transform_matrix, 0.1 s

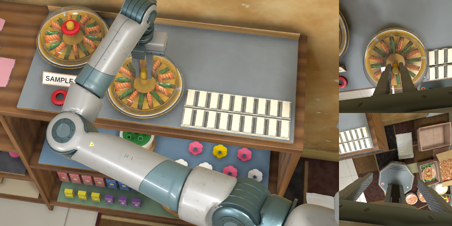R 356 65 1145, 0 0 -100, 0 -100 0, 128. L 397 669 924, 0 0 -100, 33 -94 0, 22. Base. Camera -352 167 2213, 44 25 -86, 47 -88 -1
right matrix: 1.000 0.000 -0.002 0.356 0.000 -1.000 -0.002 0.065 -0.002 0.002 -1.000 1.145; gripper: 0.128
left matrix: 0.942 0.335 -0.001 0.397 0.335 -0.942 0.004 0.669 0.000 -0.004 -1.000 0.924; gripper: 0.022
base: 0.000 0.000 0.000

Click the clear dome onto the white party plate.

right matrix: 1.000 0.000 -0.003 0.357 0.000 -1.000 -0.001 0.065 -0.003 0.001 -1.000 1.145
left matrix: 0.942 0.335 -0.001 0.397 0.335 -0.942 0.004 0.669 0.001 -0.004 -1.000 0.932; gripper: 0.017
